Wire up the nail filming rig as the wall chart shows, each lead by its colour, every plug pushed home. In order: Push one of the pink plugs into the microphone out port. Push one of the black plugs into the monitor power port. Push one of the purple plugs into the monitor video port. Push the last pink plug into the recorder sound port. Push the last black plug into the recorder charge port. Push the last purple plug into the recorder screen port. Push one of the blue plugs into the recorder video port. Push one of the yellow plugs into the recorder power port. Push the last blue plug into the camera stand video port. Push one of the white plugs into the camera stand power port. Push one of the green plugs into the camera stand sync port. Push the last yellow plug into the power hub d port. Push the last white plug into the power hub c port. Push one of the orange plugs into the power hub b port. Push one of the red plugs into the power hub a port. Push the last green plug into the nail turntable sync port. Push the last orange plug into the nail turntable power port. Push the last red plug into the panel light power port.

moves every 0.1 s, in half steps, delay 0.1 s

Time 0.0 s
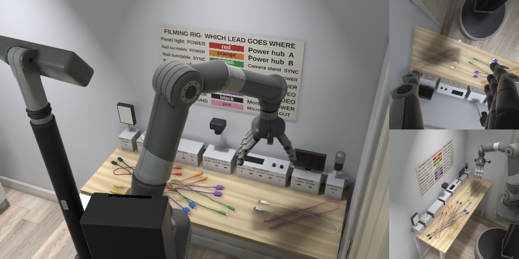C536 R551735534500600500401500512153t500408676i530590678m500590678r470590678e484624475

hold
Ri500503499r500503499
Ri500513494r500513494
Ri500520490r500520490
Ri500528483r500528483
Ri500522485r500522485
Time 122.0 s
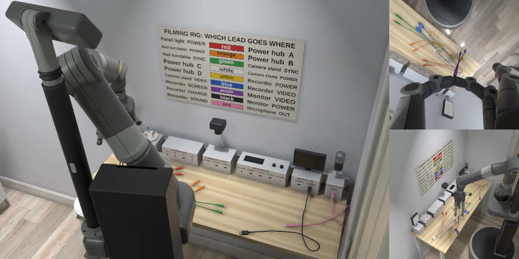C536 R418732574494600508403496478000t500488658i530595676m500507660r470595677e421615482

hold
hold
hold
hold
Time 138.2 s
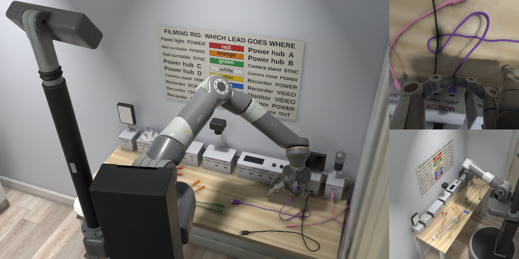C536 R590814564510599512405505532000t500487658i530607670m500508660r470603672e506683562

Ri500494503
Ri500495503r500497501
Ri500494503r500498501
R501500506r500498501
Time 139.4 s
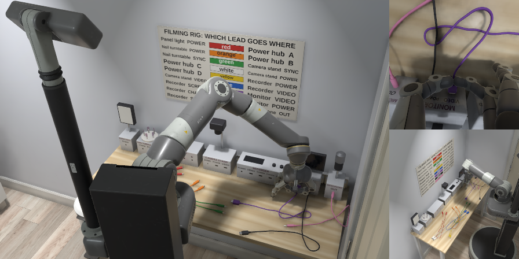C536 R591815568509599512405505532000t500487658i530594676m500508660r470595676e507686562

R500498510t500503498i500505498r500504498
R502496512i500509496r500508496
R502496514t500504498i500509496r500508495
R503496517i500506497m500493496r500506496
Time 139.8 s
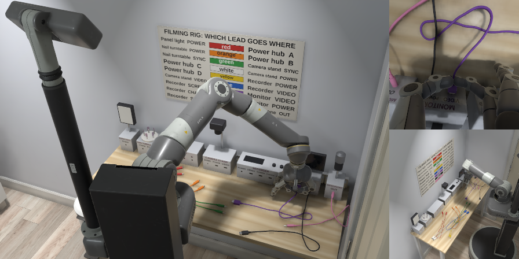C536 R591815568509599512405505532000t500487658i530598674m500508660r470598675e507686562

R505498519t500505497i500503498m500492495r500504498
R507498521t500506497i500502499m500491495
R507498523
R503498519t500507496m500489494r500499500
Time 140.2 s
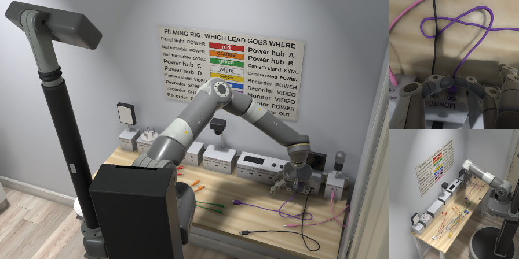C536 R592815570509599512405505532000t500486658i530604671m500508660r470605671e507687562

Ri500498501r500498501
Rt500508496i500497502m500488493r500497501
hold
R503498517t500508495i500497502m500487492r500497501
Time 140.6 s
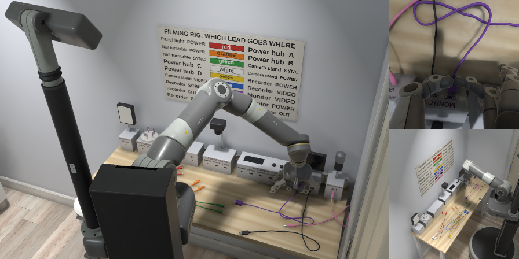C536 R592815570509599512406505533000t500487658i530603672m500508660r470603672e507687562

R500498510t500505496i500504498m500492494r500505498
R497498504t500498499i500515490m500502498r500513492
R498498502t500493500i500520486m500509499r500520487
Ri500518487m500510500
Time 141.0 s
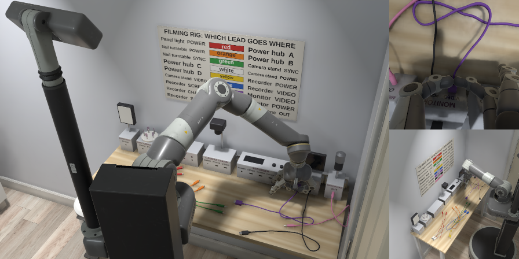C536 R591815570510599512406505532000t500486658i530607670m500508660r470607670e506686562

R498496502t500493500r500511491
R499492496t500495500m500504501
R498484486500498500500t500497500r500503497e494490501
R495474477500494500500t500500501r500504496
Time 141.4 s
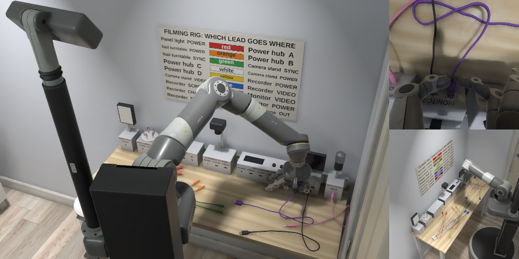C536 R591814570510599512405505532016t500479658i530624658m500518660r470622660e506685562

R497466469500484500500t500501500
R498462463500470502500
R505470456497452504500t500501500r500503497
R514480452497438504500
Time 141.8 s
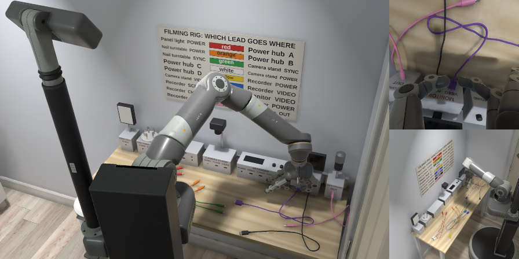C536 R590807563508599514402505519016t500479658i530623658m500518660r470621660e506679561

R516492450497430504500
R518498450497426504500r500503497
R516500450495426503500
R516500450495426503500
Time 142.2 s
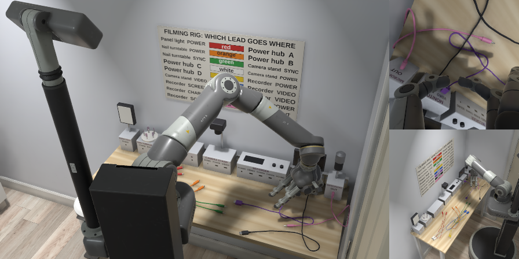C536 R594804551497599512408502460016t500479658i530623658m500518660r470620661e517679553

R516502450496426501500r500503497
R516506450496426501500
R516514452496426499500r500503497
R516524452496428499500r500503497
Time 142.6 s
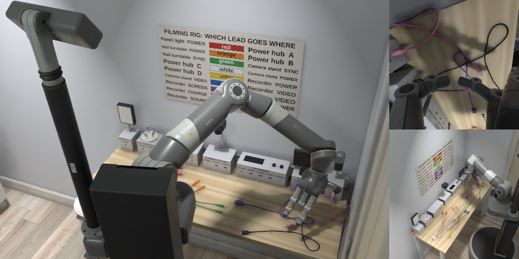C536 R597805540490599505445499416016t500479658i530623658m500518660r470618662e523683550

R513530457496436499500r500503497
R511530465496446497500r500503497
R506524475498462498500
R504514486498478498500r500505496
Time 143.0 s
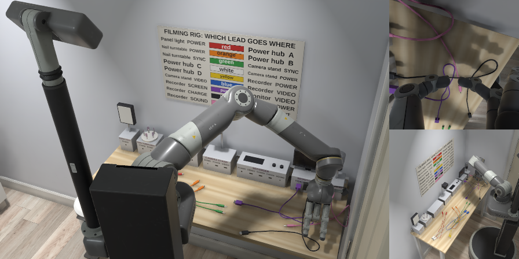C536 R600812531490600498489497401016t500479658i530623658m500518660r470616665e526689548

R503506492r500506495
R500502498500498500500
Rr500505496
R500500500r500505496
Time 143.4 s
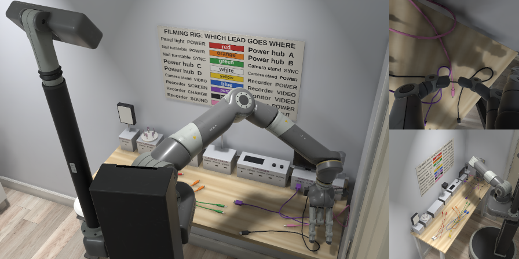C536 R600813529491600497496497400016t500479658i530623658m500518660r470619662e526689548

Rr500505496
Rr500503497
hold
hold
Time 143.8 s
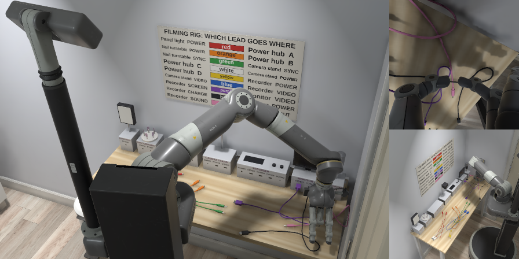C536 R600813529491600497495497400016t500479658i530623658m500518660r470623658e526690548

R484498500500498500500
R468498499
R447500500e465484527
R436506498498498500500
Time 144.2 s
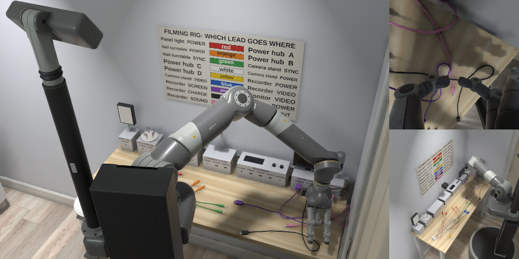C536 R595813529491600497496497400016t500479658i530623658m500518660r470624657e522687551

R443524499
R460540500500498500500
R478544499
R488538500
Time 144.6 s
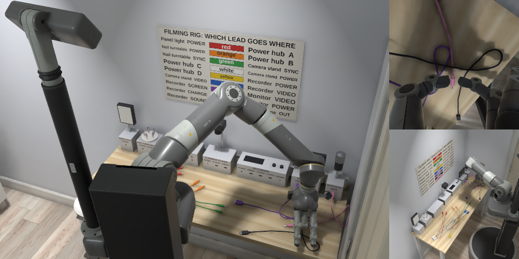C536 R584819529491600497498497400016t500479658i530623658m500518660r470624657e518688555

R492528501
R496516499t500504500m500496500
R500506500t500505500m500495500
Rt500505500m500495500
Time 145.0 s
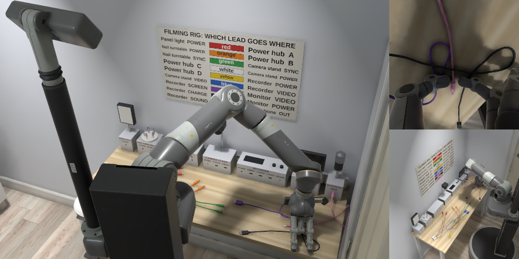C536 R583824529491600497498497400013t500480658i530623658m500517660r470624657e518691555

Rt500505500m500495500
Rt500504500m500495500
Rt500504500m500495500
Rt500504500m500495500
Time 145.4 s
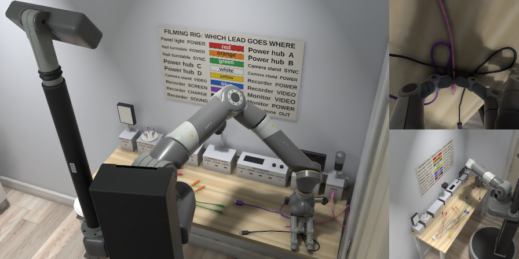C536 R583824529491600497498497400003t500484658i530623658m500511660r470624657e518691555

Rt500505499m500495500
Rt500502498i500501499m500497498
Rt500504497i500499501m500494496r500496504
Ri500497502r500493506
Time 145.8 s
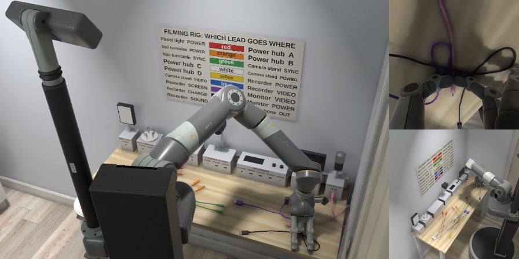C536 R583824529491600497498497400000t500486658i530623659m500508660r470624657e518691555

R498498498i500497503m500494497
R498492498t500504498i500497503m500493497r500496503
R500480498t500505498i500494505m500493496r500495503
R502468500i500496503m500492496r500494504
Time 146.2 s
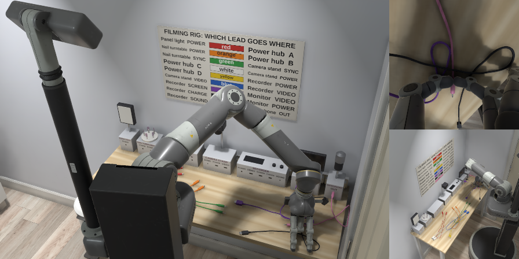C536 R583823529491600497498497400000t500486658i530620661m500507660r470617663e518689555

R500460502t500506497i500497502m500492495r500493505
R498460500m500491495r500493504
R500470500t500507496i500501499m500490494r500493504
R500484500i500502499m500489493r500494504
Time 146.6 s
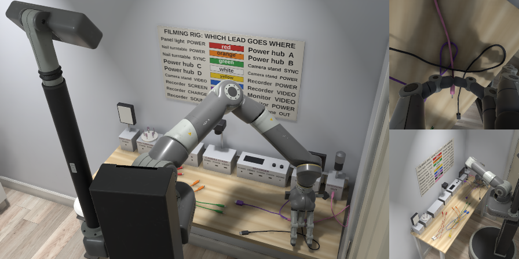C536 R583816529492600497498497400000t500487658i530611668m500508660r470610668e516685556

R500492500i500502499m500488493r500495503
Rt500508496i500501499r500495503
R500500500t500508495m500487492r500495503
Rt500509495i500499501m500486491r500495503
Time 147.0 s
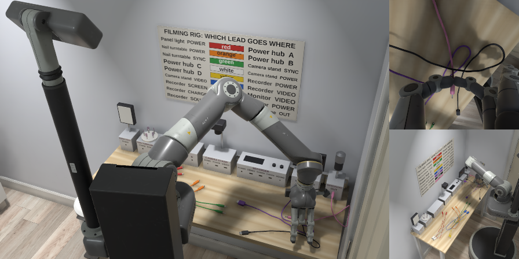C536 R583813529491600497498496400000t500487658i530610669m500508660r470603672e516683555

hold
R500498500i500501499m500485491r500495502
R497488504500506500500
R497476508500512500500i500498501r500497501
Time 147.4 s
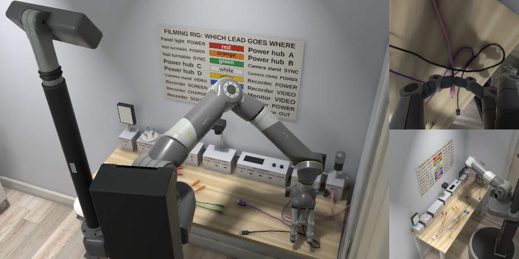C536 R583813529491600497498496400000t500487658i530609669m500508660r470598675e516683555

R494466515500524498500i500496503
R488462524500536498500t500510494i500495503
R485468534501548496500
R484478540501558496500i500500499r500499501
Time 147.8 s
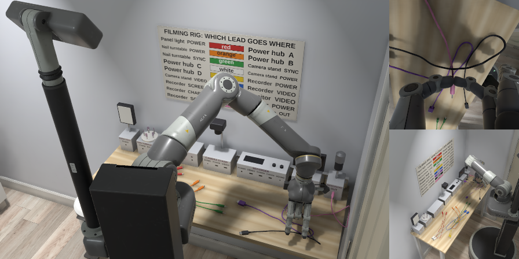C536 R582807533492600499480497402000t500487658i530606672m500507661r470595676e512678556

R481488544499562496500i500499500
R481496544499564496500i500497501
R481500544499564496500i500494503
R481500544497564495500
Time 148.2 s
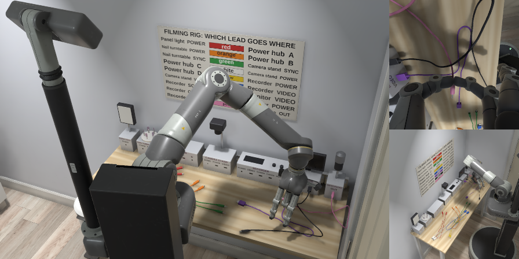C536 R577804543496600501432498426000t500487658i530602673m500508661r470595677e503674561

R481500546497564495500i500495502
R479500545497564495500
R481502546497564495500i500496501
R481504546496564497500
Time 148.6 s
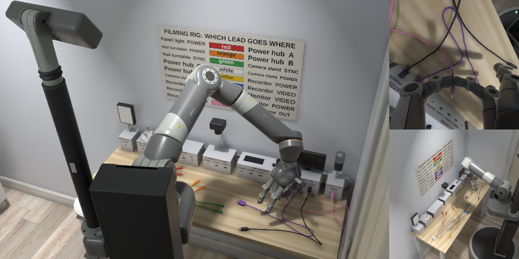C536 R574804552500600500407500462000t500487658i530596675m500508661r470595677e497674564

R481514546494562497500
R485524544494558499500
R489534543496548499500
R496538540498536500500
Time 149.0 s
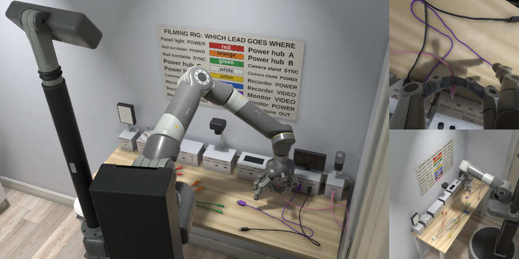C536 R570807562501600496400501509000t500487658i530594676m500508661r470595677e490679568

R501534535500522500500
R506526529500512500500
R505516519
R504508511
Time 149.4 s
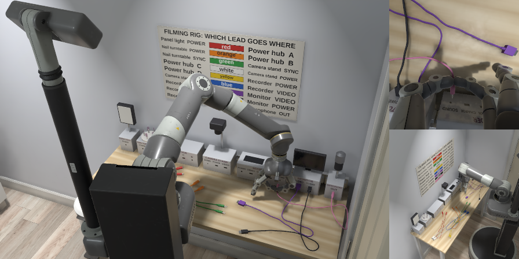C536 R570815571500600494404501529000t500487658i530594676m500508661r470595677e491687570

hold
R500502502
hold
R500500500
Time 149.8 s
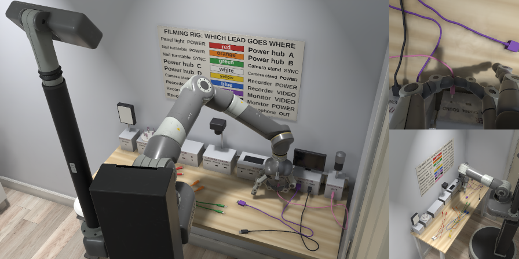C536 R571815572500600495404501528000t500487658i530594676m500508661r470595677e491688570

hold
hold
R503498507
R504498513
R504500511
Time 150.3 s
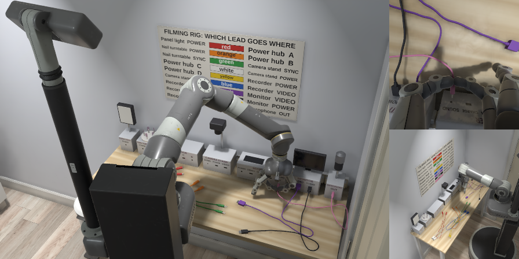C536 R571815572500600495404501528000t500487658i530594676m500508661r470595677e492688570

R505502509500502498500
R503502509
R501504508500500500500
R501506506
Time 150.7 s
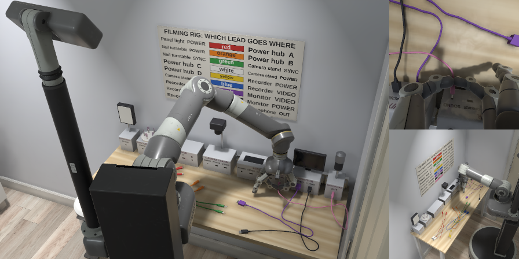C536 R572815574500600495404502529000t500487658i530594676m500508661r470595677e492689570

R503504505
R501498506
R499492508
R498490512
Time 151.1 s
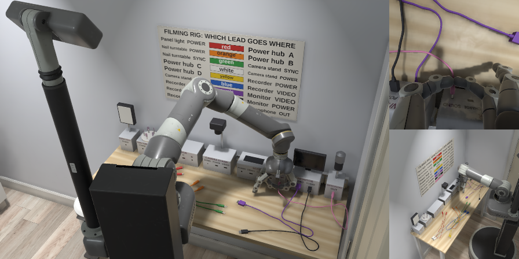C536 R572816575500600495404502529000t500487658i530594676m500508661r470595677e492690570

R498490514
R500492516
R503494517
R506496515
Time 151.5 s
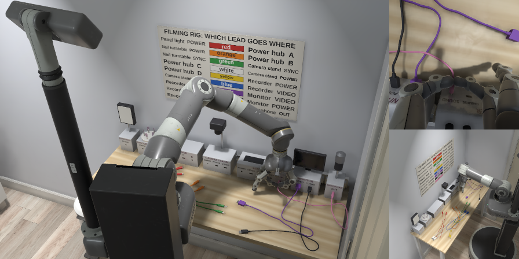C536 R572815577500600494404502529000t500487659i530594676m500507661r470595677e492689570

R505496519
R507496523
R506496525
hold
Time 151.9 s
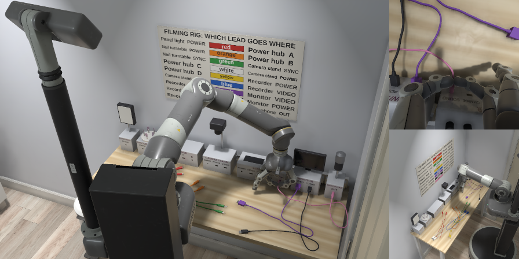C536 R573815579500600494404501529000t500487659i530594676m500508661r470595677e492690570

hold
R500496510t500509494i500503499m500487491r500503498
R497496504t500503496i500512494m500496495r500508496
R498496502t500496498i500522488m500507498r500517491
